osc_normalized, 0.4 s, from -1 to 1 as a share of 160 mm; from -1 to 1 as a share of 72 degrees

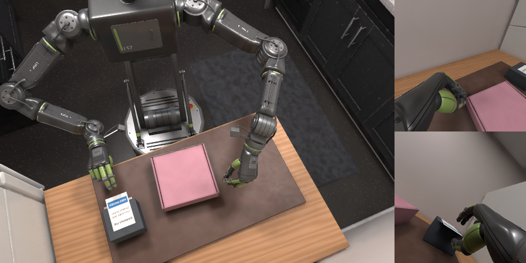R 561 -174 101, 85 16 -50, 49 9 86, 41, tips 15 19 124, 23 75 125, 7 75 125, -10 40 66, -21 39 60. L 629 219 139, 0 -58 -81, -100 0 0, 0, tips 15 -42 124, 24 -51 126, 6 -50 125, -10 -41 61, -22 -40 55. Camera 882 89 1139, -41 6 -91, 18 98 -2

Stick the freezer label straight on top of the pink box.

[0.046, 0.004, -0.017, 0.004, -0.019, 0.000, 0.33, -0.001, 0.033, 0.001, 0.000, -0.025, 0.000, 0.000, -0.031, -0.003, 0.000, 0.000, 0.000, 0.000, 0.000, 0.000, 0.000, 0.000, 0.000, 0.000, 0.000, 0.000, 1.00, 0.000, 0.000, 0.000, 0.000, 0.000, 0.000, 0.000, 0.000, 0.000, 0.000, 0.000, 0.000, 0.000, 0.000, 0.000]
